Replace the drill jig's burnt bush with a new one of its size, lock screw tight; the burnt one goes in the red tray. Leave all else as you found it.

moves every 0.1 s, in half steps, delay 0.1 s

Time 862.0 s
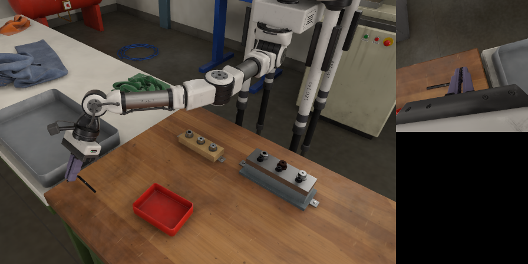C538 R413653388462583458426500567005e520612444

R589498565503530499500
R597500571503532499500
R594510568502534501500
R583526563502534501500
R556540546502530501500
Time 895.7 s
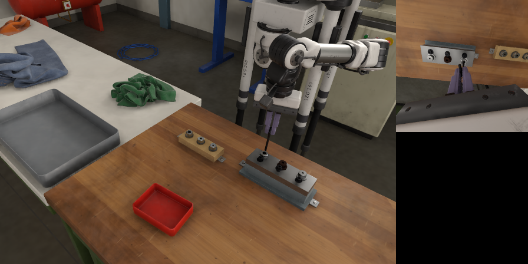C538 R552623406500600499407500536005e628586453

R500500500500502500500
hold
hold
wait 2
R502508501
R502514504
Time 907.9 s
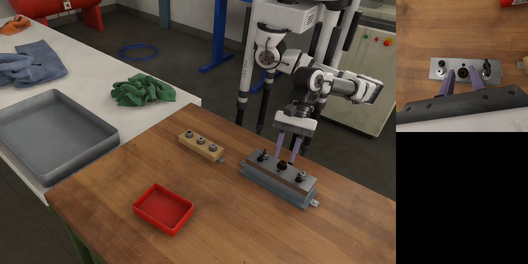C538 R565645399479586453409500541033e649627473

R500514500
hold
R500500500
R500498500500500500467
hold
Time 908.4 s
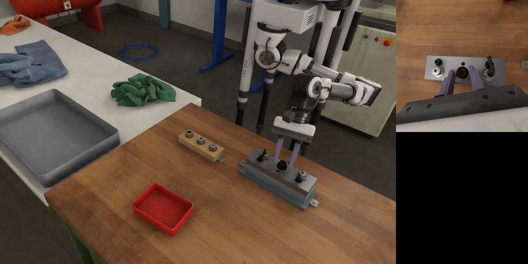C538 R565648399479586453409500541033e649629474

R500500500
hold
hold
hold
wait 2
R500494500
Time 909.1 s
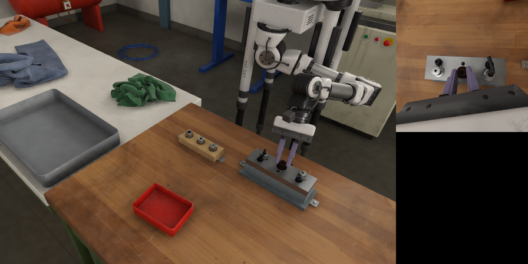C538 R565648399479586453409500541021e649629474

R500486500
R500470500
R500456500
R498428499
R489408495501502498500
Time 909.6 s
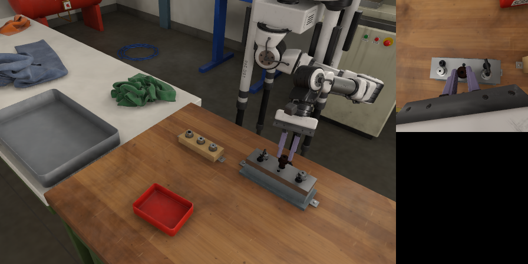C538 R565641400479586454409500541021e649625472

R455412488501504498500
R421432482500506500500
R395462474
R384488472500504500500
R378500471500504500500
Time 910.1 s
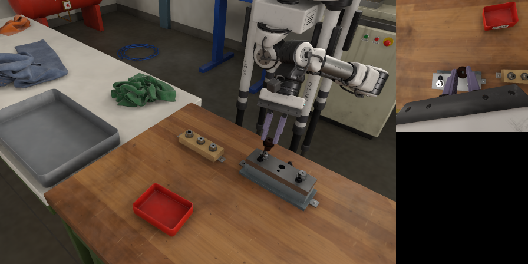C538 R547623395477586455410500545021e639609457

R378502471499504502500e411484428
R378502471497504501500
R380502472497504501500
R380502472500504500500
R380502472500504500500
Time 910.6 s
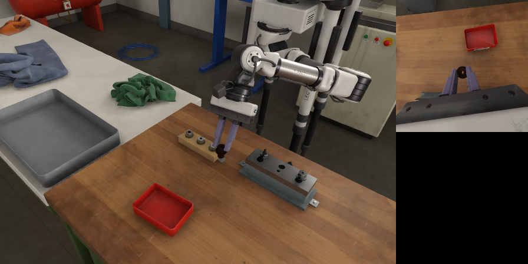C538 R514623388476586456412500548021e614603438

R383516471499504502500
R392534475499506502500
R424564481
R459586490497504501500
R486580496
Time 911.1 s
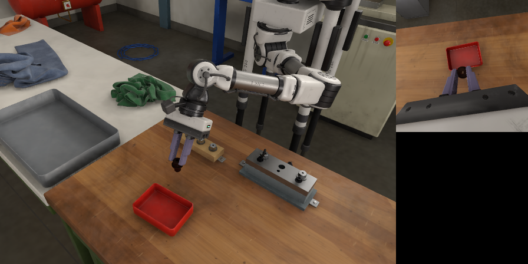C538 R488633382474586457414500551021e589603430

R497558501500502500500
R502532501
hold
R503502499
hold
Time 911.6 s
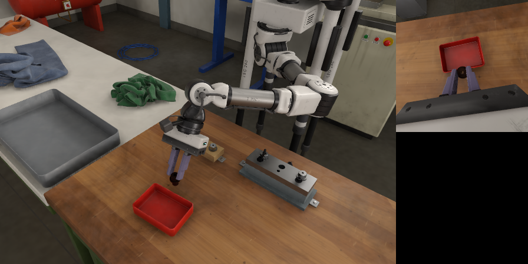C538 R487643381474586457415500552021e589610429

hold
hold
R494502491
R485506479
R474514459
R468524450
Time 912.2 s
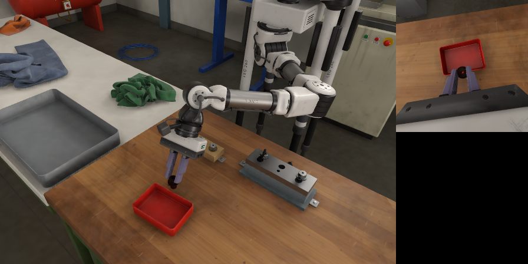C538 R485644378474586457415500552021e587610429

R476546463
R488560482
R496554495
R500536500
R502520501
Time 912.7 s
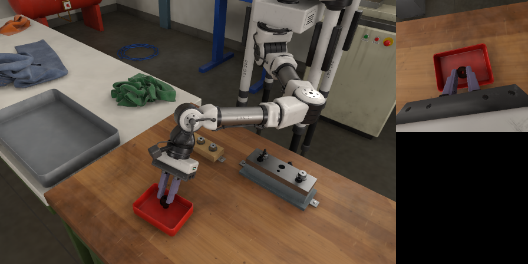C538 R481657371474586456415500552021e581615428

R500508500
hold
hold
R500502500500500500513
hold
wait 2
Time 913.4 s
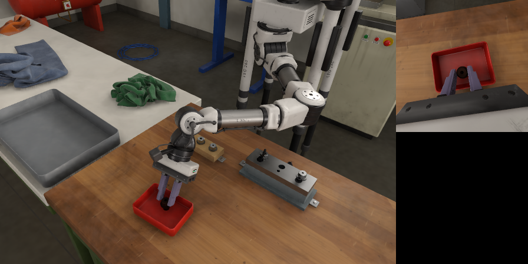C538 R481658371473586456415500552033e581617428

hold
R500500500
R500490500500500500516
R500472500
R501444506503502499500
R506418513504504498500
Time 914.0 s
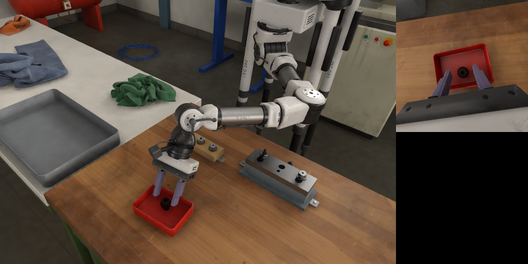C538 R481654371473586457415500552050e581615428

R516418541504506498500e519464503
R530440579504506498500e539474506
R540468607504506498500e556488510
R544488619505508496500
R545496622505508496500
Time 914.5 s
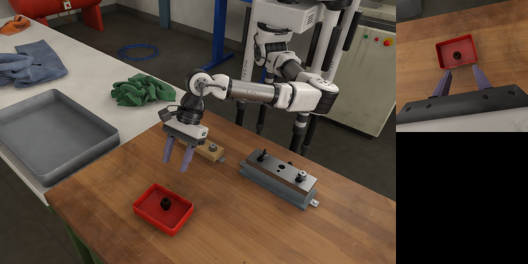C538 R488639390473588461418500557050e589608429

R545500622505506496500
R545500625504506498500
R545500625504506498500
R542504618505506496500
R537510608505506496500
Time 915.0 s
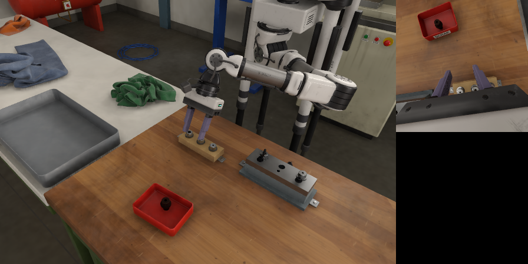C538 R499639423473590465421500562050e602607433

R529522581504504498500
R517538547506504499500
R507538519
R501522506
hold
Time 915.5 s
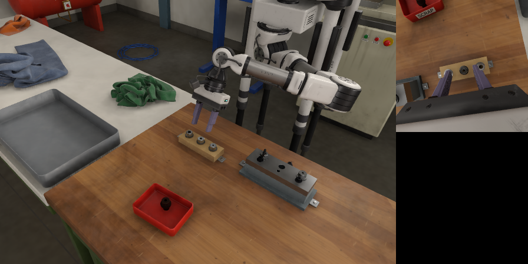C538 R505645437473591469424500564050e607609435

hold
hold
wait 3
R500512500500500500484
R498526499
R498544499e501530498
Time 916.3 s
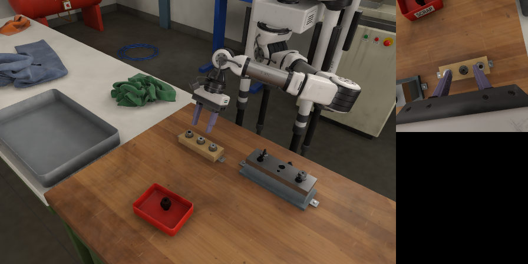C538 R505647437473591469424499565050e607610435

R497554501
R499548502
R500532500
hold
R500504500
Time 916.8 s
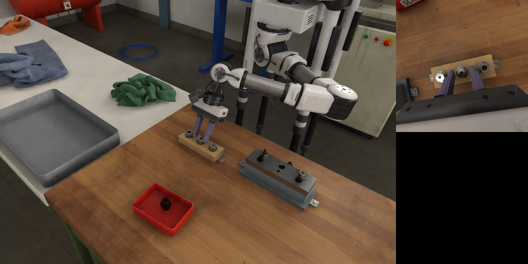C538 R504658437473591469424500565034e607616435

hold
R500500500500500500466
hold
hold
hold
hold
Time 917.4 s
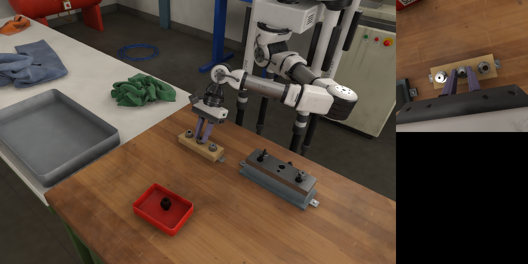C538 R504659437473591469424500564022e608617435

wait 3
R500494500
R500486500
R500472500
R500456500
R501430498500498500500
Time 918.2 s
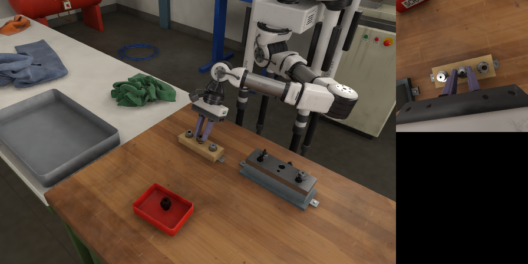C538 R504656437473591469424500565022e607615435

R502404497500494500500
R509390494499492497500
R520392487499490497500
R550418468500490500500
R579450449500490500500e570508531
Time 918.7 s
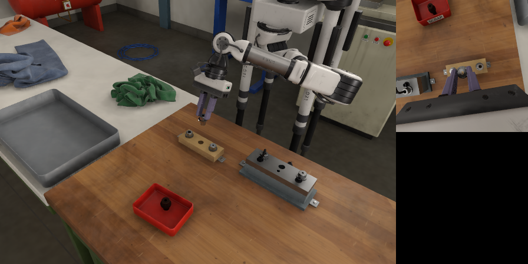C538 R506631436476591467420500560022e606601435

R597476439500490500500e585528541
R601492437500492500500
R602500435500492500500e588520560
R602502435500492500500e584498569
R604500436498492499500
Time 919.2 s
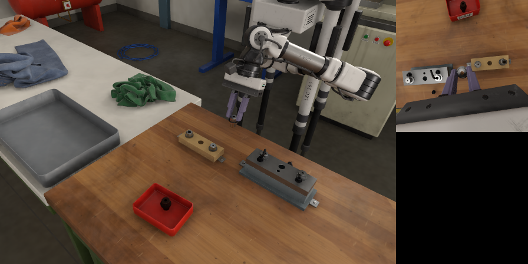C538 R531624420478591466416499554022e627606447

R604500436498490499500
R601506437500490500500
R596518441500490500500
R574546455498490499500
R547568471498492499500
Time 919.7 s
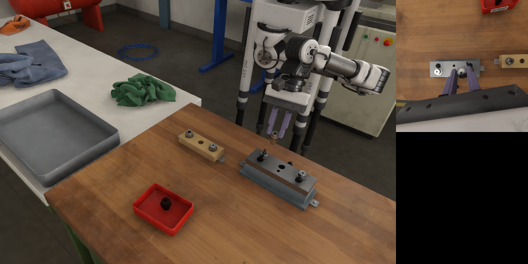C538 R558626403481591464411499546022e643611462

R520568487498494499500
R505552496500496500500
R500528500
R500510500
R500502500
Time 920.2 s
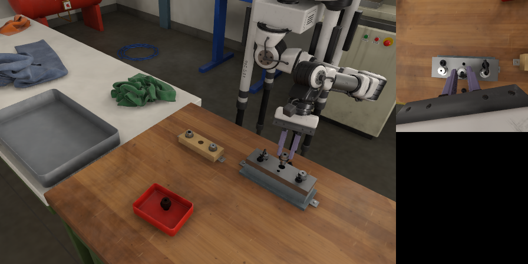C538 R565640399483591463409500542022e646620467

hold
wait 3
R499502502
R501506503500498500500
R501510503
R500510500
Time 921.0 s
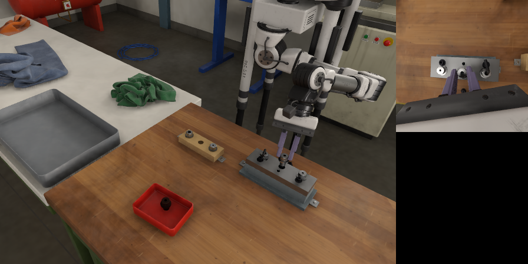C538 R565641399483591463409500541022e646620467

R500512500
R500512500
R500510500
R500510500
R500512500
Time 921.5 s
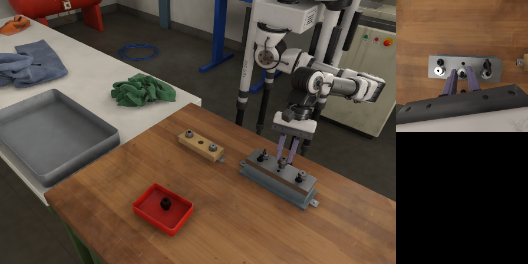C538 R565644399483591462409500541022e646622468

R500512500
R499512502
R499512502
R498510499
R498506499
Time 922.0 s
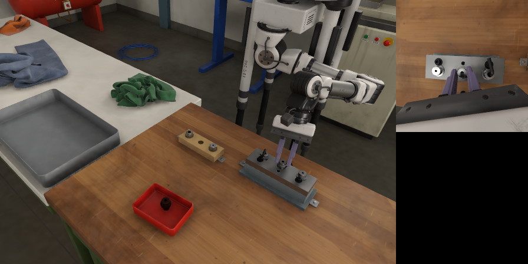C538 R565648399483591462409500541022e647623469

R499504502
R499504502
R497504501
R497506501
R500500500500500500500
hold
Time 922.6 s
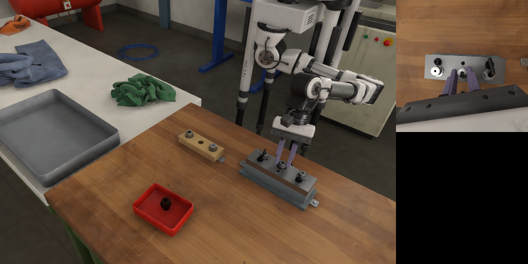C538 R565648399483591462409500541022e647624469

hold
hold
hold
hold
R497500501500500500511
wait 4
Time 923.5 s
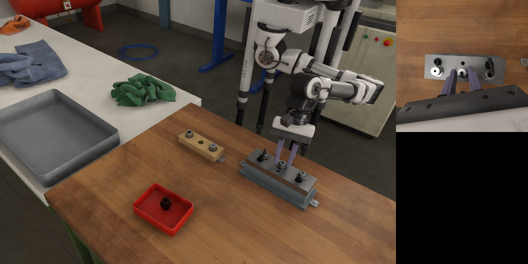C538 R565648399483591462409500541033e647624469

hold
R501494498500500500507
R501480498
R504460505500502500500
R513438516500510500500
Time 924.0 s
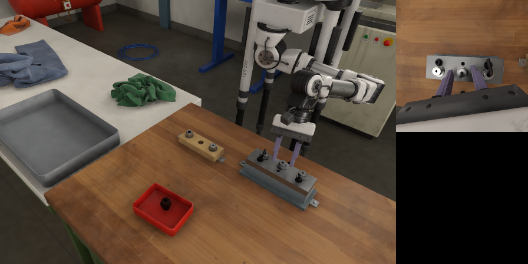C538 R565645399483591462409500541040e647623468

R527434532500516500500
R549464556502520501500
R560508570502522501500
R543554554500522500500
R521580530500520500500
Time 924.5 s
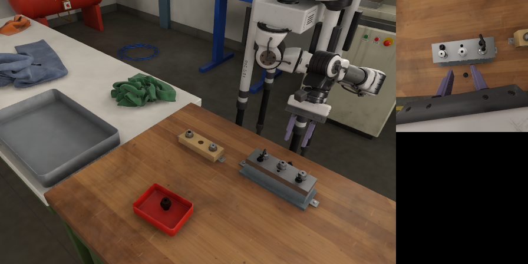C538 R576638412477591465417500555040e653622480

R507576512502514501500
R501552503500508500500
R499526502500504500500
R500510500
hold
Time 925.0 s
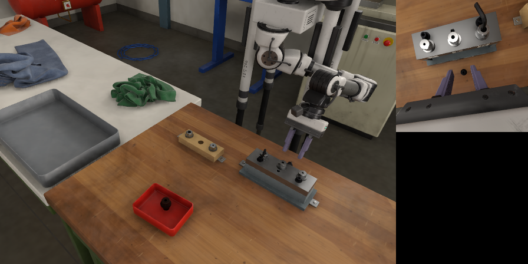C538 R577652414473591468423500563040e655634489

hold
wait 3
R500508500500500500482
R501520503
R501536503e497528512
R501544503498500499500e496532517
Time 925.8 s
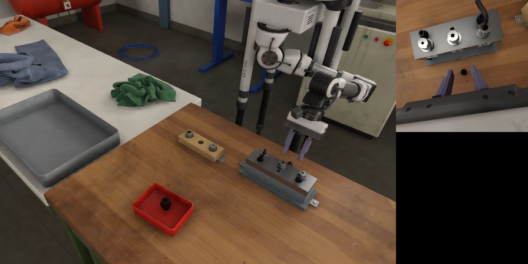C538 R577655414474591468422500563033e655636490

R499540502e496526514
R501526503
R500512500
R500504500
hold
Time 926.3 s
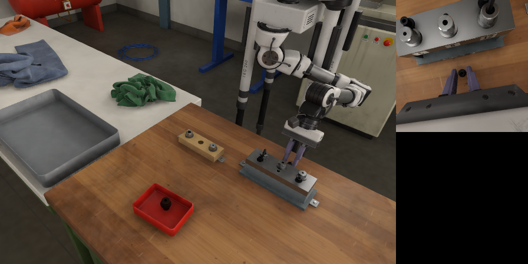C538 R577663415474591467422500563022e654641493

R500500500500500500478
hold
hold
hold
hold
hold
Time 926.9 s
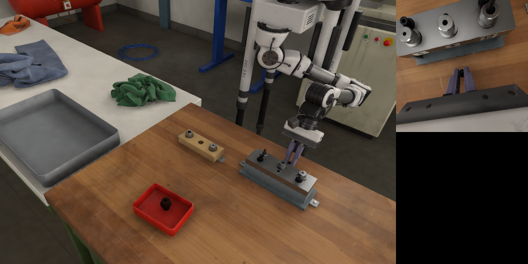C538 R577663415474591467422500563011e654641493

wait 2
R500492500
R500480500
R503460499501494498500
R503438499503488499500
R503414499503482499500
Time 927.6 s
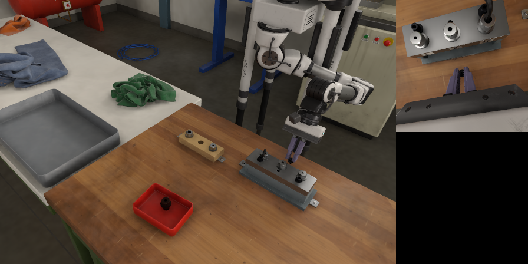C538 R578657415476591467421501561010e654638491

R501398496501478498500
R487396480500474500500
R471410460500472500500
R451444437500472500500
R436482422498472499500
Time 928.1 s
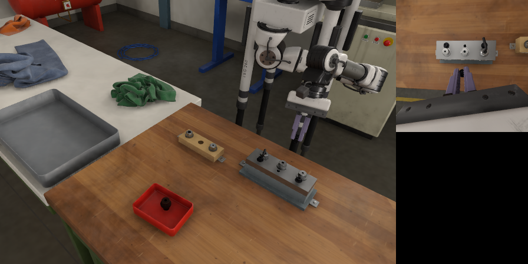C538 R573632409483592463409500542010e653619478

R440524427498474499500
R455552444497476501500
R476558468497480501500
R492550487497488501500
R498530499499494502500
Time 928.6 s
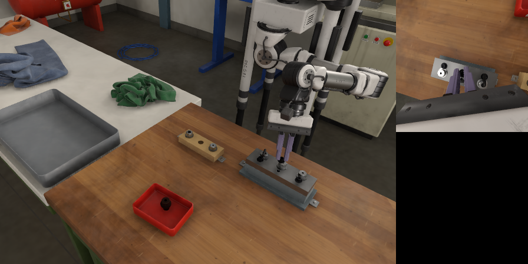C538 R562640395492591460402501521010e642613461

R502512501
hold
hold
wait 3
R500512500
R498520499
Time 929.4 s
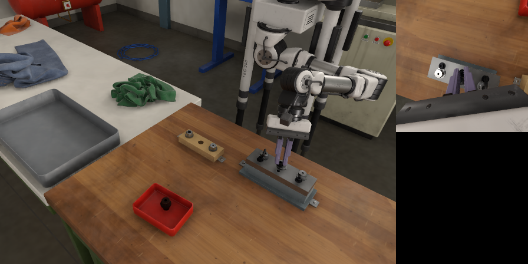C538 R562643395492591459402500520010e642615461

R498520499
R500516500
hold
hold
R497504501500516500500
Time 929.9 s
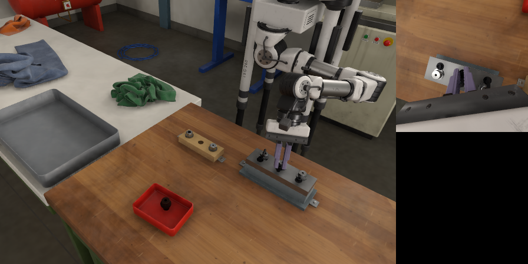C538 R562646394492591459402500520010e642617462

R497502501500534500500
R496502502500552500500e509526515
R493502503500568500500
R495502504500576500500
R495502504500572500500
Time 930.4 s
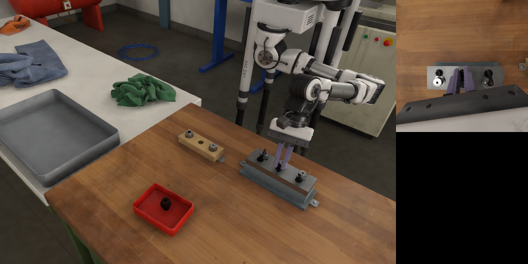C538 R561646394479591464415501552010e644622465

R496500502502546501500
hold
R497498501
R497496501
hold
hold
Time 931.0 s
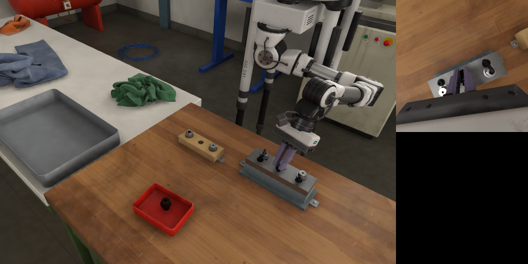C538 R561646395468591474437500578010e645624466

R500500500500500500500
hold
hold
hold
R500500500500500500514
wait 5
R500494500500500500506
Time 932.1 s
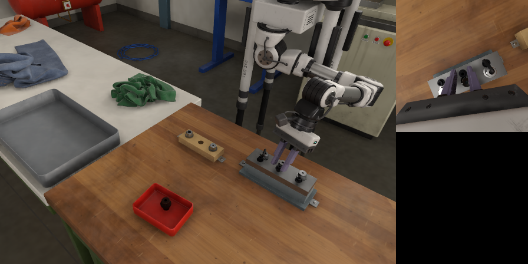C538 R561646395468591474437500578024e645624466

R497478501
R499466502498510496500
R502468501492534487500
R502474501488556478500
R502472501485572471500
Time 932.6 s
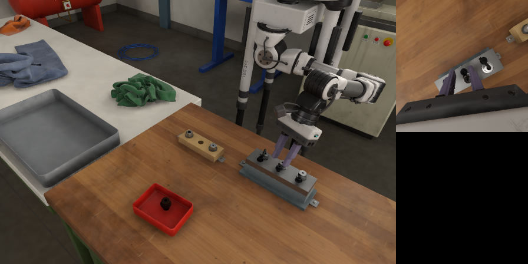C538 R561640395470592475451507587030e644620464

R503470502485580471500
R502470504487584472500
R497476508490584472500
R490486512491586473500
R484494518492586476500
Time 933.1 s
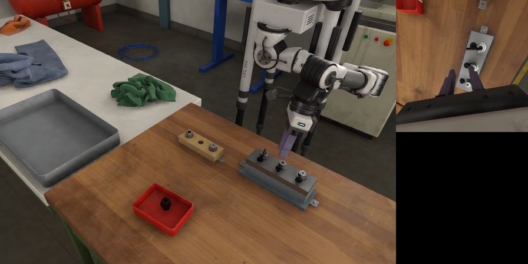C538 R561633397479596483526522594030e640611459

R481498521493586478500e484464487
R479500525495586478500e484464487
R479500525497586479500e482456488
R478502524500588481500e482462488
R479502525501588484500e479452491
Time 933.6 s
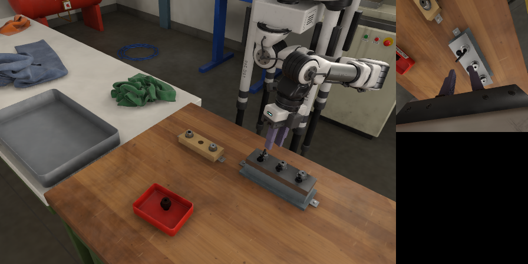C538 R555633402490599491589513544030e635602454

R481506521504586486500e479460491
R490512515506580487500e480474490
R496518507505570489500e486478493
R499518504504554493500e491484496
R501512503503536495500e495496497
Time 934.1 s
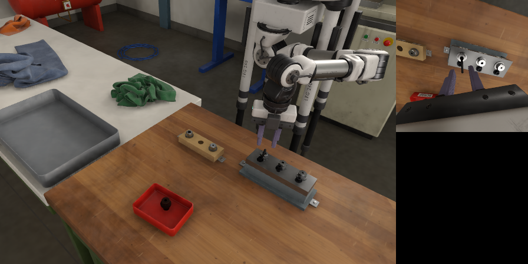C538 R552636406499600499597501474030e630593452

R502506501501518498500e498506496
R501502498500506500500
R500500500
hold
hold
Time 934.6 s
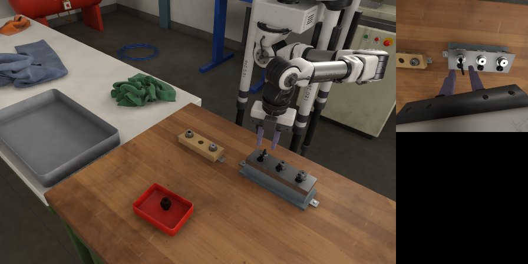C538 R552637407500600500593500463030e630593451

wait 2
R499512497500502500500
R498526496
R498534496
R499530497
R500518500
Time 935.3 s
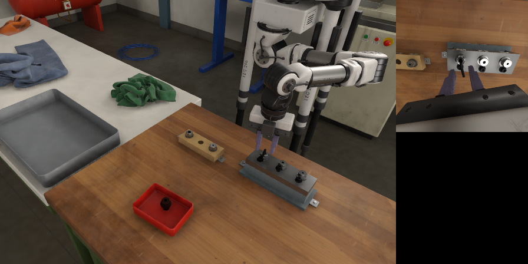C538 R552641406500600500592500462030e630595451

hold
hold
R500500500500500500470
hold
hold
hold
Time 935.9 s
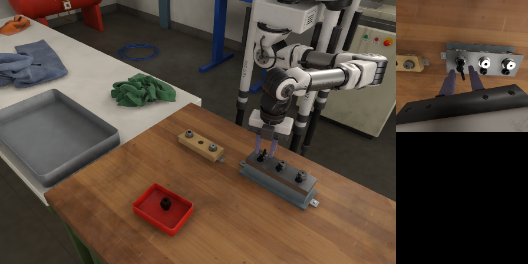C538 R552644406500600500592500462029e630597451

hold
hold
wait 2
R501492498
R499480497
R499464497
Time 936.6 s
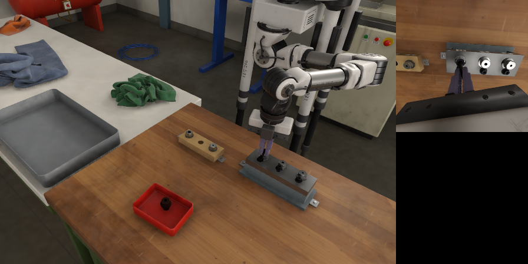C538 R552643406500600500592500462005e630596451

R499448497
R499428497
R498418496500496500500
R498432499503466502500
R501454498504436505500
